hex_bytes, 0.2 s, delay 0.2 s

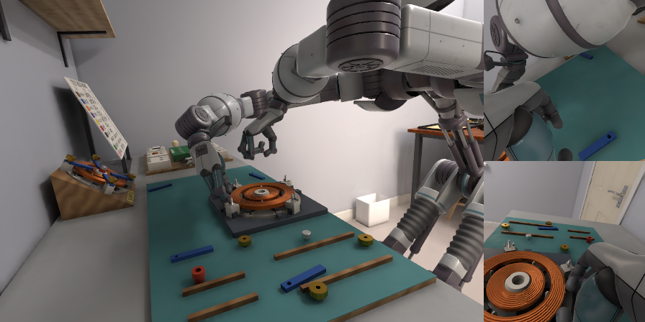R -60 270 672, 34 94 -6, -4 -5 -100, 17, tips 24 32 133, 25 85 135, 8 54 93. L 41 224 893, 1 100 0, 88 -1 47, 21, tips 24 -29 133, 25 -87 135, 9 -54 93. Base. Camera 313, -2 25 97, 100 9 0

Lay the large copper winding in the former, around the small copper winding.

800800800800800800D898008008008008008008008008008048047FE800800800D22800800800800800800800800800800800800
